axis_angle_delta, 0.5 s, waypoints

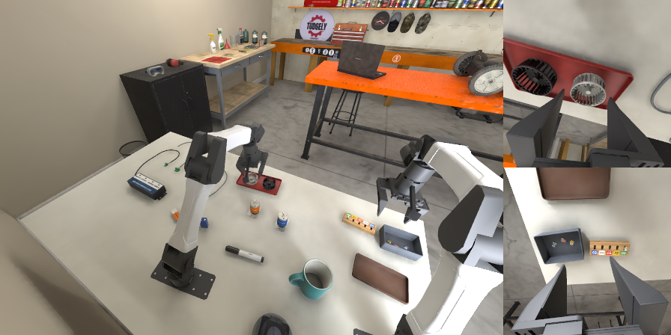R 399 -297 127, -1 1 -100, 5 100 1, 75. L 526 228 38, 28 -3 -96, -1 100 -3, 75. Camera -80 26 653, 71 23 -66, 31 -95 0

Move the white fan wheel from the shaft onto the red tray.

left position: -0.7 0.0 5.6; rotation: -0.02 -0.94 0.34 0.2; gripper: 7.5
